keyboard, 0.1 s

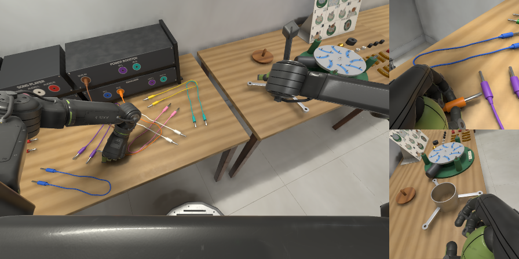R 243 373 431, -23 67 71, 97 17 16, 14, tips 17 27 106, 17 68 108, 6 44 74, -10 40 66, -22 39 59. L -361 639 272, -51 86 7, 12 -1 99, 0, tips 19 -34 106, 19 -55 107, 6 -44 66, -10 -41 59, -21 -41 53. Base. Head 0 58. Camera 642, 0 85 52, 100 0 0

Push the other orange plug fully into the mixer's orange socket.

L> a9 r18 w5 e4 x1 thumb -1 3 3 index -1 -3 4 middle 0 0 -2 ring 0 0 -2
